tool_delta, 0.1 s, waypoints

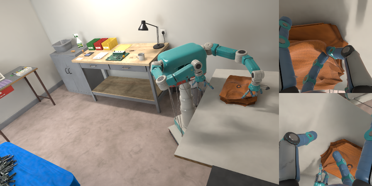R 296 970 1391, 14 99 -4, 74 -7 67, 44, tips 0 -29 124, 95 0 110, 0 29 123, -96 0 109. L 677 1112 1351, -4 99 17, 14 17 -98, 0, tips 0 8 121, 75 0 122, 0 -2 117, -83 0 119. Base. Camera 2000, -13 54 83, 97 23 0

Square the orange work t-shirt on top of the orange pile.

R500499500500500499501t500500500i502500498m500500500r500500500 L499500500500500500500t500477481i501500500m500527474r498500498 B500500501
